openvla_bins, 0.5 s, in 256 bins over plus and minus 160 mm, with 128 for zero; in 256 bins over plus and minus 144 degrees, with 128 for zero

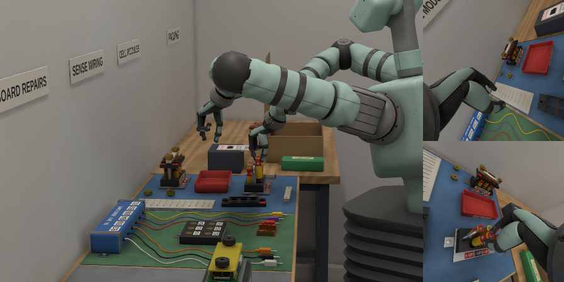R 139 49 2077, 1 98 20, -66 -14 74, 6, tips 13 26 104, 13 51 105, 5 38 53. L -4 -9 1906, 3 97 23, 79 11 -60, 16, tips 12 -19 104, 13 -59 105, 5 -36 62. Base. Camera 588, -2 -98 -21

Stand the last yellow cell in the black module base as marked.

129 130 129 128 128 128 0 128 128 128 128 128 128 128 128 128 129 128 128 128 128 128 51 128 128 128 128 128 128 128 128 128 128 128 128
